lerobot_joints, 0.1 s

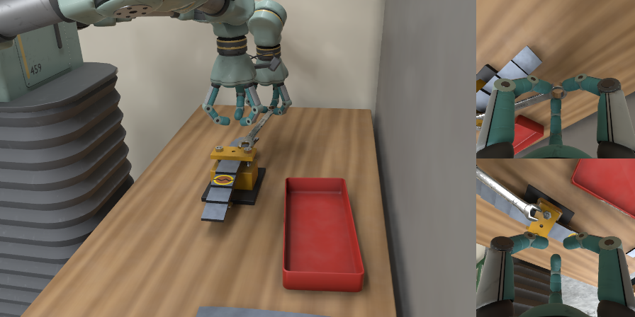R joints 106 2 -110 86 -98 86 -37, 485 56 1012, 1 0 -100, 1 -100 0, 27, tips 0 -21 133, 18 11 132, -18 11 132. L joints 83 47 -88 96 -135 111 95, 521 293 949, 1 8 -100, 15 99 8, 22, tips 0 20 132, 14 -8 129, -18 -10 130. Torso joints 411. Base. Camera 698 -824 1368, -21 87 -44, 98 21 -4
{"right_j1.pos": 105.6, "right_j2.pos": 2.3, "right_j3.pos": -109.6, "right_j4.pos": 86.2, "right_j5.pos": -98.1, "right_j6.pos": 86.3, "right_j7.pos": -36.8, "right_grip.pos": 19, "right_thumb_x.pos": 0.0, "right_thumb_y.pos": -21.2, "right_thumb_z.pos": 132.9, "right_index_x.pos": 18.4, "right_index_y.pos": 10.9, "right_index_z.pos": 132.5, "right_middle_x.pos": -18.4, "right_middle_y.pos": 10.9, "right_middle_z.pos": 132.5, "left_j1.pos": 82.7, "left_j2.pos": 46.8, "left_j3.pos": -87.6, "left_j4.pos": 96.2, "left_j5.pos": -135.0, "left_j6.pos": 110.8, "left_j7.pos": 94.8, "left_grip.pos": 15, "left_thumb_x.pos": 0.0, "left_thumb_y.pos": 20.0, "left_thumb_z.pos": 131.8, "left_index_x.pos": 13.7, "left_index_y.pos": -8.3, "left_index_z.pos": 129.2, "left_middle_x.pos": -18.3, "left_middle_y.pos": -10.1, "left_middle_z.pos": 130.1, "t1.pos": 410.7, "forward.pos": 0.0, "left.pos": 0.0, "turn_left.pos": 0.0}

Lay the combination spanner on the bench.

{"right_j1.pos": 105.6, "right_j2.pos": 2.3, "right_j3.pos": -109.6, "right_j4.pos": 86.2, "right_j5.pos": -98.1, "right_j6.pos": 86.3, "right_j7.pos": -36.8, "right_grip.pos": 19, "right_thumb_x.pos": 0.0, "right_thumb_y.pos": -21.1, "right_thumb_z.pos": 133.0, "right_index_x.pos": 18.7, "right_index_y.pos": 11.0, "right_index_z.pos": 132.6, "right_middle_x.pos": -18.7, "right_middle_y.pos": 11.0, "right_middle_z.pos": 132.6, "left_j1.pos": 84.8, "left_j2.pos": 47.1, "left_j3.pos": -87.8, "left_j4.pos": 96.6, "left_j5.pos": -134.4, "left_j6.pos": 112.5, "left_j7.pos": 93.8, "left_grip.pos": 5, "left_thumb_x.pos": 0.0, "left_thumb_y.pos": 10.3, "left_thumb_z.pos": 125.4, "left_index_x.pos": 1.3, "left_index_y.pos": -2.6, "left_index_z.pos": 120.0, "left_middle_x.pos": 0.9, "left_middle_y.pos": -1.2, "left_middle_z.pos": 115.6, "t1.pos": 410.8, "forward.pos": 0.0, "left.pos": 0.0, "turn_left.pos": 0.0}
